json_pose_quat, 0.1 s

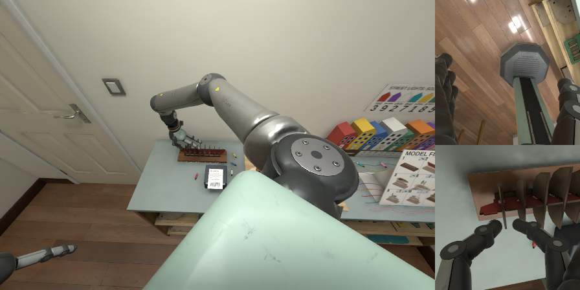R 609 -367 111, -11 -8 -99, -80 -59 14, 12, tips 0 -16 145, 23 102 130, 0 14 147, -23 99 132. L 432 223 303, 0 0 -100, 0 -100 0, 126, tips 0 76 145, 23 -74 147, 0 -74 147, -23 -74 147. Base. Head -51 49. Camera 106 -61 767, 41 -51 -75, -78 -63 0
{"right": {"position": [0.609, -0.367, 0.111], "rotation": [0.063, 0.891, -0.449, -0.032], "gripper": 0.012, "thumb": [0.000, -0.016, 0.145], "index": [0.023, 0.102, 0.130], "middle": [0.000, 0.014, 0.147], "ring": [-0.023, 0.099, 0.132]}, "left": {"position": [0.432, 0.223, 0.303], "rotation": [0.000, 1.000, 0.000, -0.001], "gripper": 0.126, "thumb": [0.000, 0.076, 0.145], "index": [0.023, -0.074, 0.147], "middle": [0.000, -0.074, 0.147], "ring": [-0.023, -0.074, 0.147]}, "base": [0.000, 0.000, 0.000], "head": [-0.889, 0.850]}

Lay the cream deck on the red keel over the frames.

{"right": {"position": [0.591, -0.376, 0.127], "rotation": [0.064, 0.874, -0.480, -0.031], "ring": [-0.023, 0.102, 0.129]}, "head": [-0.887, 0.850]}
